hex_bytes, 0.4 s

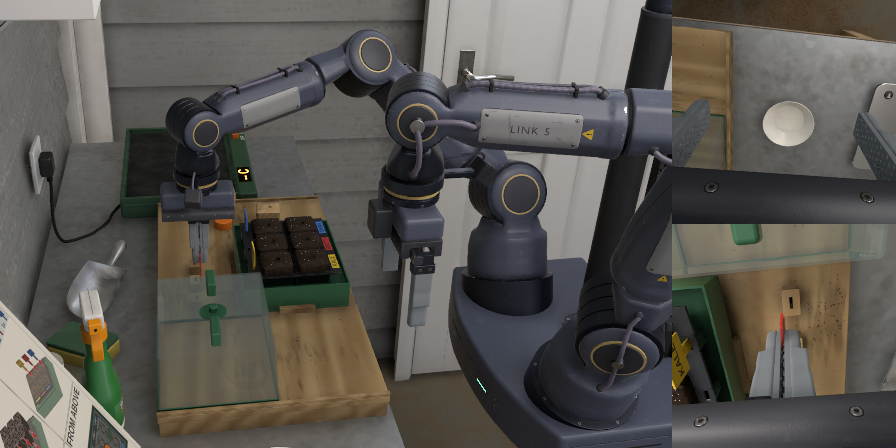R -194 688 1153, 0 100 0, -98 0 -18, 1. L 100 534 833, 0 100 0, 20 0 -98, 110. Camera 822, 2 48 88, 100 -4 0

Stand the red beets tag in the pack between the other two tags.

58650E6897FA7FE7E4FFF8037FA7FE800800800000
